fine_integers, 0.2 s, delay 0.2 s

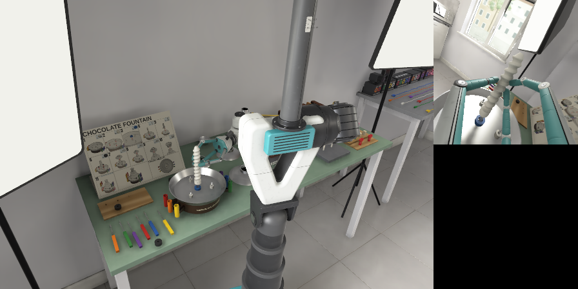R 339 178 196, -55 84 -3, 84 55 1, 22, tips 0 -25 199, 11 9 197, -12 9 197. Base. Camera -665 384 907, 82 -24 -52, -28 -96 1
33943,17830,19615,-7803,-14654,-7732,2231,0,-2453,19930,1055,888,19729,-1154,852,19736,0,0,0

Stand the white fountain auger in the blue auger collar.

34168,17712,18582,-7729,-14665,-7668,691,0,-349,19322,955,-514,19478,-959,-472,19431,-12,7,0
